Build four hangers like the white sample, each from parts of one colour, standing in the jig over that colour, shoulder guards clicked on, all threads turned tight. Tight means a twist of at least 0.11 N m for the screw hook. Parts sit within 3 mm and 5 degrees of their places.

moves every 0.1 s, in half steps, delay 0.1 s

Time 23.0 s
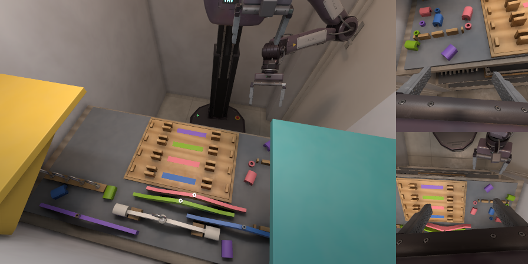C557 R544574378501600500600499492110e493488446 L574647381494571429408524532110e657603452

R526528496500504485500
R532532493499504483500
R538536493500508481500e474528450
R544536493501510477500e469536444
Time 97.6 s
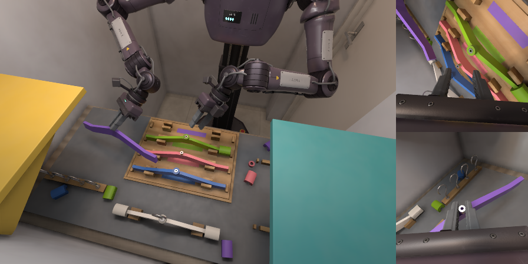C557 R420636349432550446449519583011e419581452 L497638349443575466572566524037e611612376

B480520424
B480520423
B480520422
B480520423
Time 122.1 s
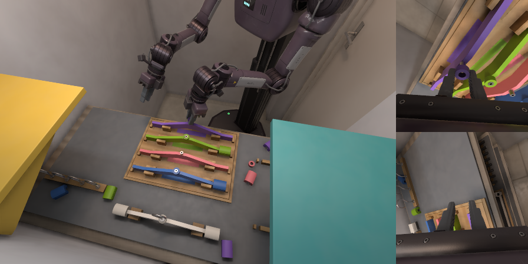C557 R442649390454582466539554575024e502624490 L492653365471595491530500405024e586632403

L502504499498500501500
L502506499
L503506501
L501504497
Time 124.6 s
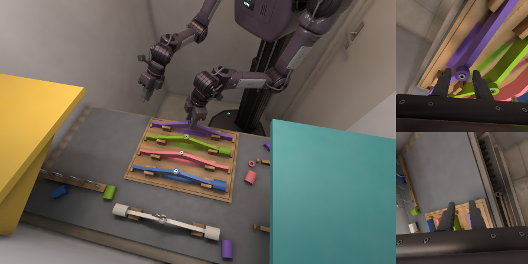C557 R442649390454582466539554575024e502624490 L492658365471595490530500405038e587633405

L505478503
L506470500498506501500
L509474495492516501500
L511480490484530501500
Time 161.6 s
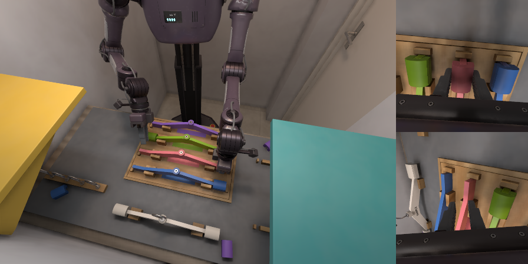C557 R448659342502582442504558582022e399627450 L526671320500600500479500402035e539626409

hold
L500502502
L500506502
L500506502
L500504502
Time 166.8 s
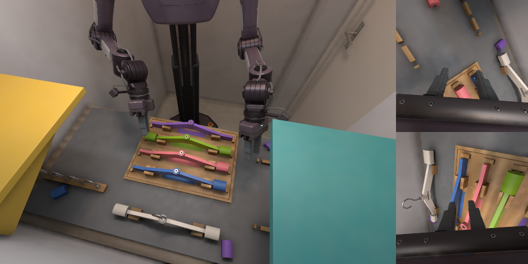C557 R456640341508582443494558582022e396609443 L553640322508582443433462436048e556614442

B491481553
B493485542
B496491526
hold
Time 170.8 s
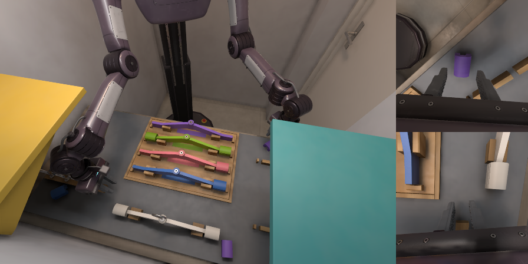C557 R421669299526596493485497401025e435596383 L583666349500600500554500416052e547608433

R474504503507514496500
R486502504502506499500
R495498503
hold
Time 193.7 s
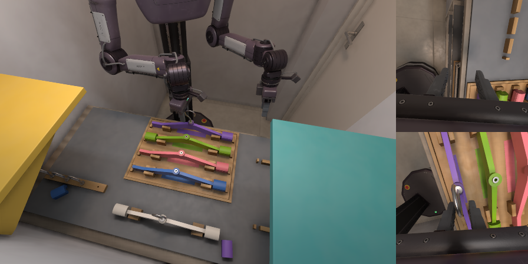C557 R484653367504600493463495407024e413614421 L573650374507596473477476406048e524616465

R404552493489500495500
R403536482492498498500
R397518466499496504500
R396502451505494506500
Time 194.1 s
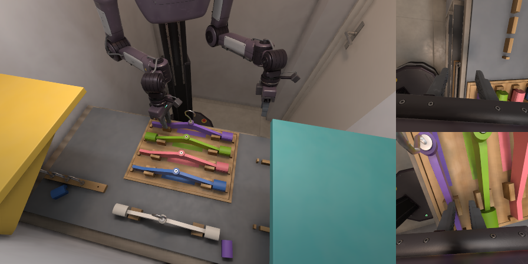C557 R462663364508599487463491407024e416615443 L572650375507596473477476406048e525616465

R398490435509492505500
R403486426511492505500
R407494419510492503500
R412504416506492500500
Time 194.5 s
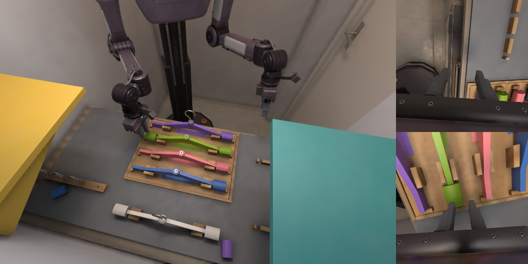C557 R443661351505600493468495405024e417616436 L573650374507596474477476406048e525616465

R419512414505494497500
R424518411502494494500
R427520406500494494500
R428518404499496496500
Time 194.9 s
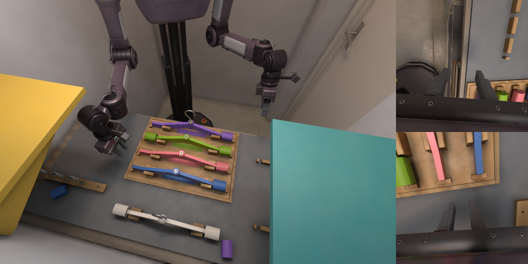C557 R424664331508600498473500404024e425615419 L572650374507596473477476406048e525616465

R431516407497496495500
R435514415497496497500
R445508432497496497500
R452506451
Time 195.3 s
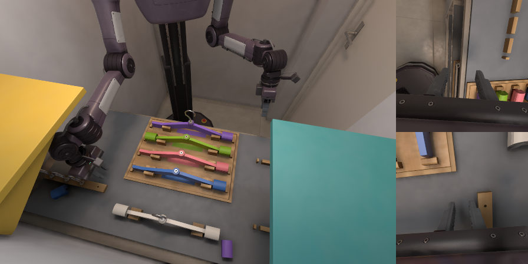C557 R409669311513599498477501403024e427606396 L572650374507596474477476406048e524616465

R460504472
R472502490498500501500
R485500500
hold
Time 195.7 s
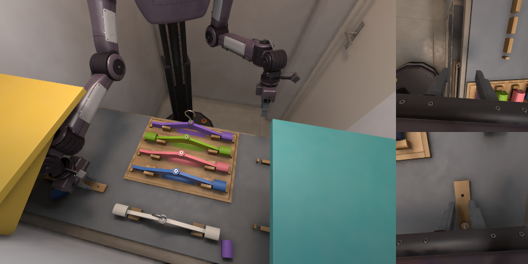C557 R399670303514599498478501402024e423600387 L572650374507596473477476406048e524616465

R499498502
hold
hold
hold
hold
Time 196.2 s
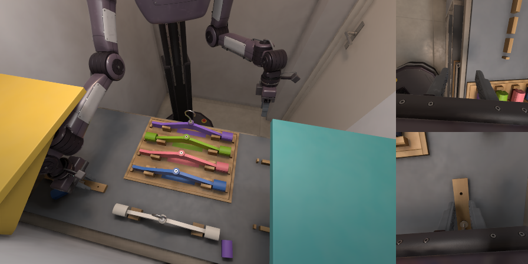C557 R399670303514599497478500402024e423600386 L572650374507596474477476406048e524616465

R503496505
R505496506
hold
hold
hold
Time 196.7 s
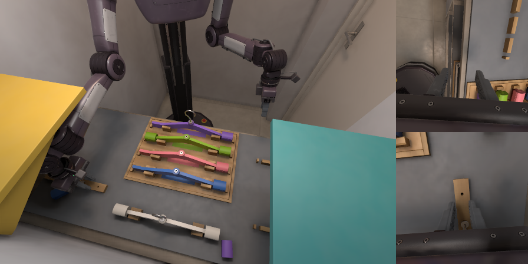C557 R399670303514599497478500402024e423600387 L572650374507596474477476406048e524616465

R495498503
R484500504498498499500
R472502509
R463506512
R464506510
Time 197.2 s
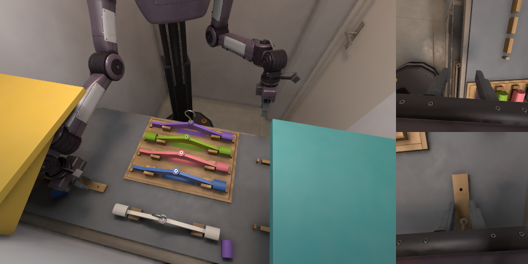C557 R395671304514599497479500402024e420600387 L572650374507596474477476406048e524616465

R468506509
R475504507
R486500506500500500476
R496498505
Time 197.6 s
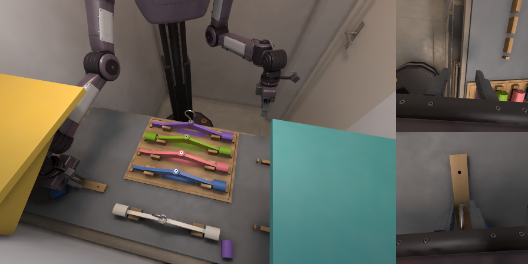C557 R388673305514599497479500402024e418599386 L572650374507596474477476406048e524616465

hold
hold
hold
hold
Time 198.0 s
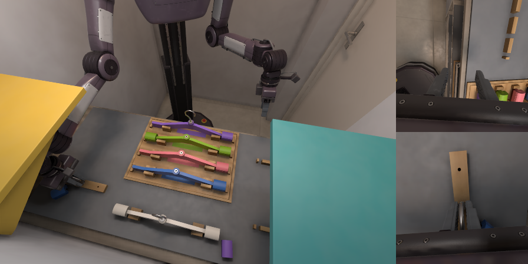C557 R388673305514599497479500402005e418599386 L572650374507596474477476406048e524616465

R501496502
R501482502
R505466504
R520464510
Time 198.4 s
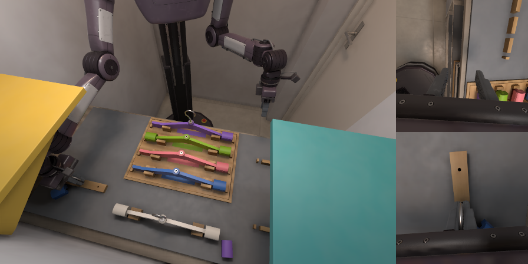C557 R388671305514599497479500402004e418599386 L572650374507596474477476406048e524616465

R541466518502500501500
R569472528
R595476538501500502500
R612478545
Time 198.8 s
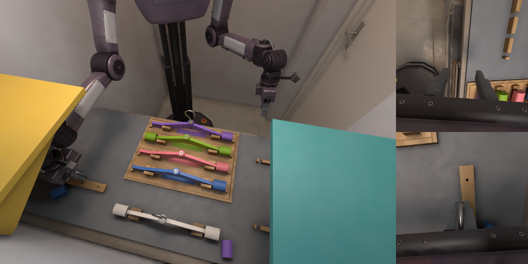C557 R396664309514599497479500402004e422604393 L572650374507596474477476406048e524616465

R620478547502500501500
R621474548502500499500
R620472547
R620470547
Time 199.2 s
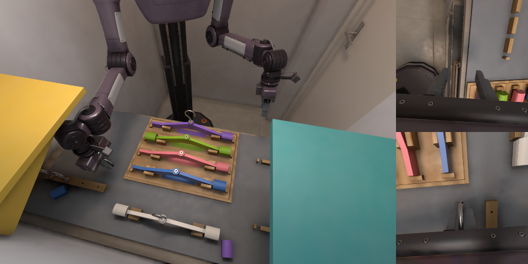C557 R422659318512599498479501402004e427611406 L572650374507596474477476406048e524616465

R619470549
R617470549501500498500e507508525
R617472549
R617470551501500498500
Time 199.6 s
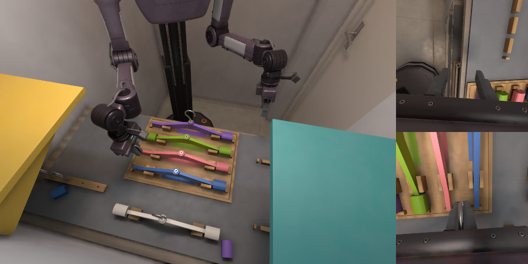C557 R453652330513599498479501402004e428614415 L572650374507596474477476406048e525616465

R615470550
R609470548499500498500
R599472546
R584480541498500499500
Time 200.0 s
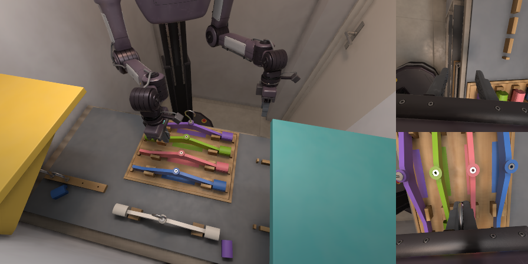C557 R478646341514599498479501402004e429614414 L573650374507596474477476406048e525616465

R566490532
R540502520
R519512512
R507510506
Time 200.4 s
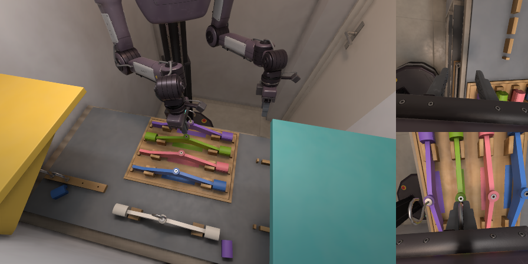C557 R490645347514599497479500402004e431613413 L573650374507596473477476406048e525616465

hold
hold
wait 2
R498500501
R496500499
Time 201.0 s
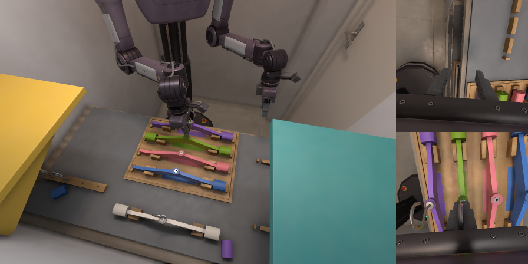C557 R491646347514599497479500402004e432614414 L573650374507596473477476406048e524616465

hold
R498498501
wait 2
R497506503
R497514503499500502500
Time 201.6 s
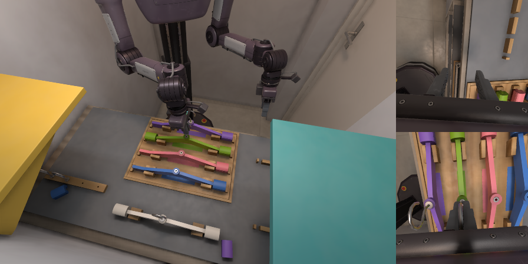C557 R491646347514599497479500402004e432614414 L573650374507596473477476406048e524616465

R499514504
R499512502
R498508501
R498504501
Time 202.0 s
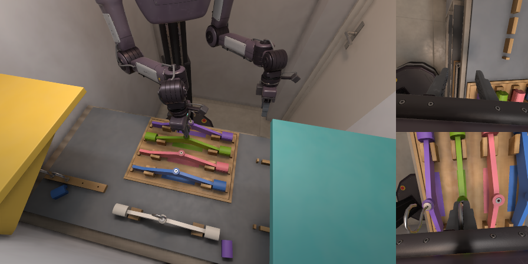C557 R491650347513599497479500402004e433614415 L573650374507596473477476406048e524616465

R499502498
R499502496
R502502499
R505500506
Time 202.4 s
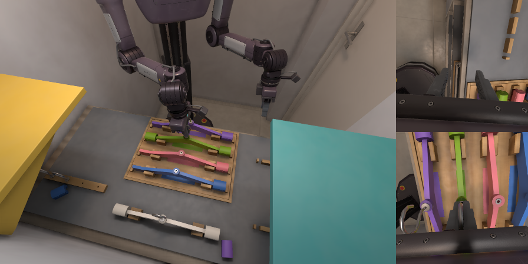C557 R491650347513599497479500402004e434614416 L573650375507596473477476406048e525616465

R500498508
R497498510
R492498506
R491498504
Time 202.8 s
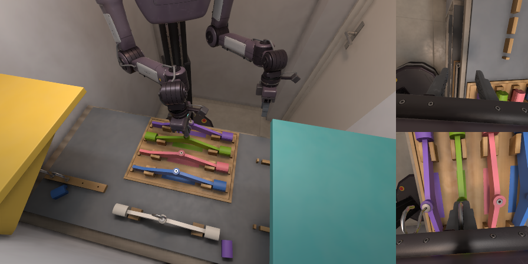C557 R491651347513599496479499402004e433614416 L573650374507596474477476406048e525616465

R496500501
R499502502
R499502502
hold
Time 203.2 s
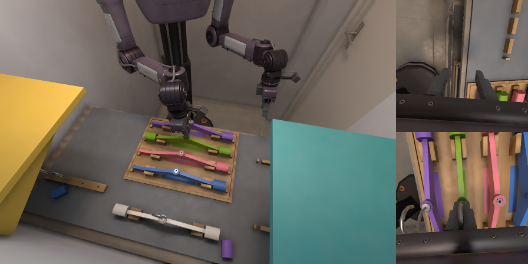C557 R491651347513599497479499402004e433614416 L573650375507596473477476406048e524616465

R498502501
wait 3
R498502501500500500540
R498502501500500500540
R499502502499500502540
R499502502500500500540
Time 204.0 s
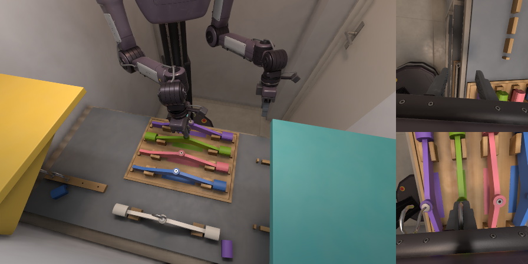C557 R491651347514599497479500402004e434614416 L573650374507596473477476406048e525616465

R498504501500502500540
R498500501499500502531
hold
R497498503500500500500
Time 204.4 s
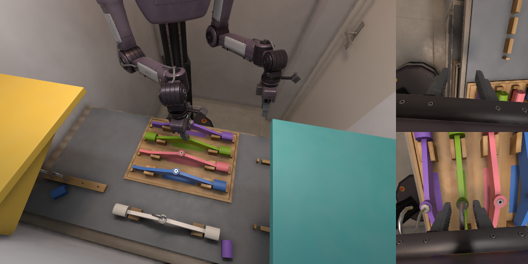C557 R491651347513599497479499402044e434614416 L573650374507596473477476406048e525616465

R509484492501500502500
R527460470502500509500
R526458453502498513500
R504478445502494513500
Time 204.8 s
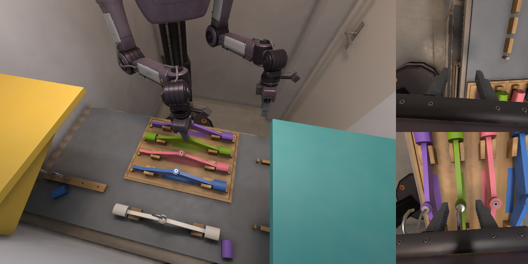C557 R494647344510599497479500402048e435612410 L572650375507596473477476406048e525616465

R478494454503490511500
R455496470502488509500
R443498494498488506500
R445498517499488502500
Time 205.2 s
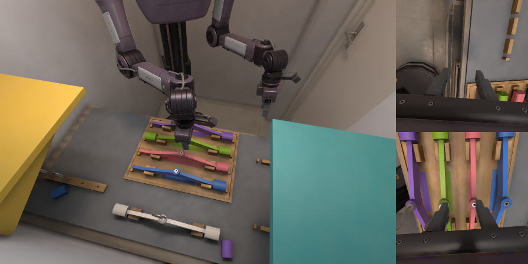C557 R491645334500600500485500401049e437608401 L573650374507596474477476406048e524616465

R462500539500490500500
R489500551500490500500
R518500551500488500500
R545500538500488500500
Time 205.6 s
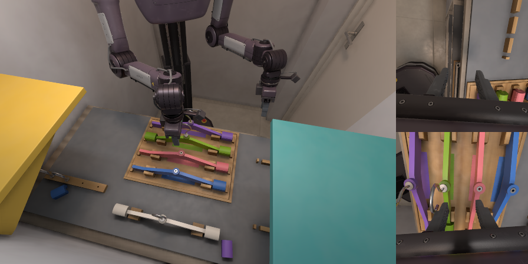C557 R483645342500600500495500400048e428611406 L572650374507596474477476406048e524616465

R558500515500488500500
R558500488500488500500
R543498467500490500500
R518498453500490500500
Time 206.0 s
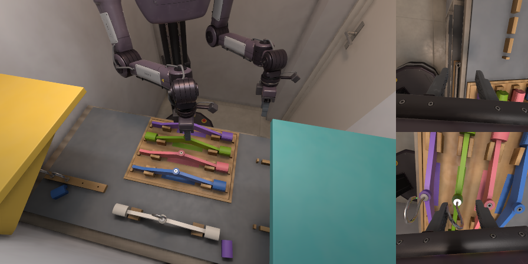C557 R495645343499600500504500400048e437609403 L573650375507596473477476406048e525616465

R488498455500488500500
R460498465499488498500
R446498486499490498500
R443500510500490500500
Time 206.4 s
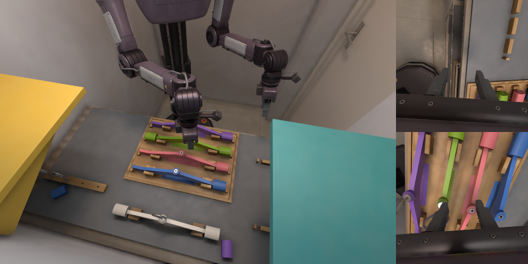C557 R493645335500600500512500401048e439608402 L573650374507596473477476406048e524616465

R459500534500488500500
R485500550500488500500
R513500554500488500500
R537500544499490502500
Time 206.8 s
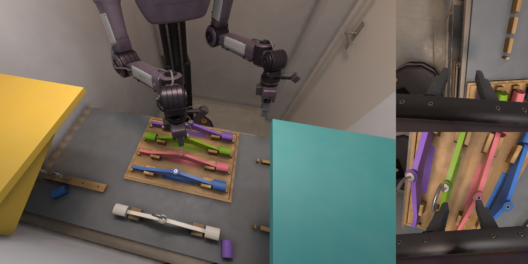C557 R485645340500600500520500402048e431611407 L572650374507596474477476406048e524616465

R540498526499492502500
R524498511
hold
hold
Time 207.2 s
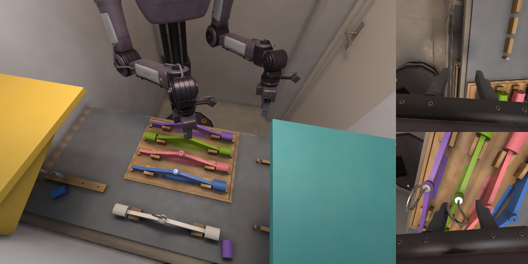C557 R492645346499600499526499404048e432611407 L573650374507596474477476406048e525616465

R496498501501500498500
hold
hold
R523500492500496500500
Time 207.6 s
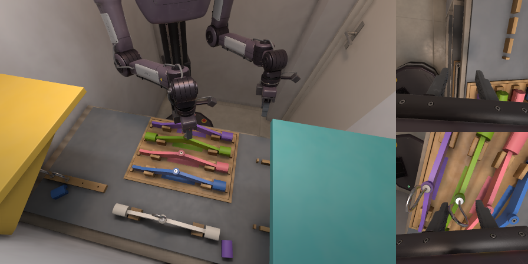C557 R492645346500600500526500404048e433612408 L573650374507596473477476406048e524616465

R544500477500492500500
R532498461500494500500
R506498452
R477498456
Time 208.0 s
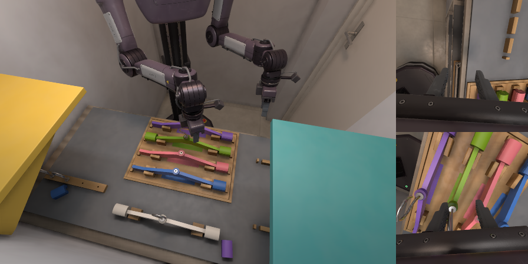C557 R498646341500600500530500405048e440609404 L573650375507596473477476406048e525616465

R453498468
R442498493
R442498519
R463500541
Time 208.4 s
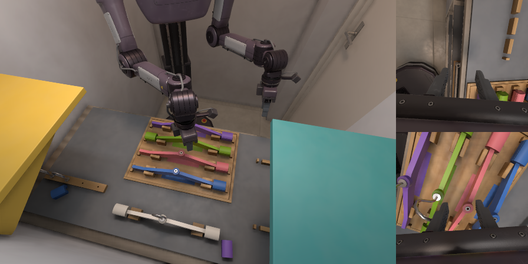C557 R489645335500600500530500405048e435610405 L573650374507596474477476406048e524616465

R489500553
R519500549
R541500537
R554500514
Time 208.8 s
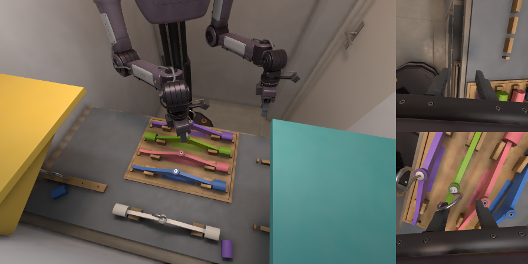C557 R488646344500600499530499405048e431612408 L572650375507596473477476406048e524616465

R553500488
R537498467
R511498453
R480498453
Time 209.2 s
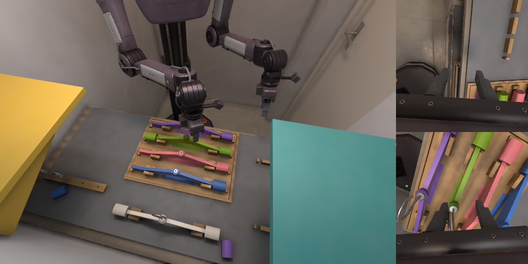C557 R498646341499600500530500405048e441608404 L573650374507596473477476406048e525616465

R457498462
R443498488
R440498512
R460500536
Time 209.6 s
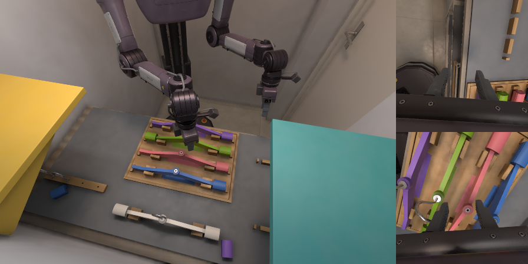C557 R490646335500600500530500405048e436610404 L573650374507596474477476406048e524616465

R483500551
R512500551
R536500542
R551500517
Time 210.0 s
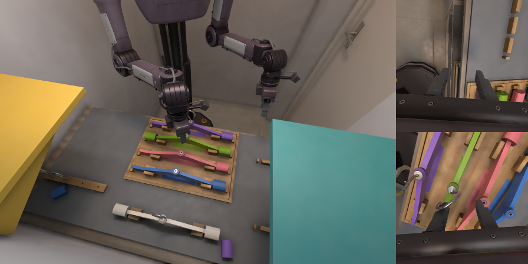C557 R488646344500600499530499405048e432612409 L572650375507596473477476406048e524616465

R551502498
R516510503
R478518517500500500468
R464520517
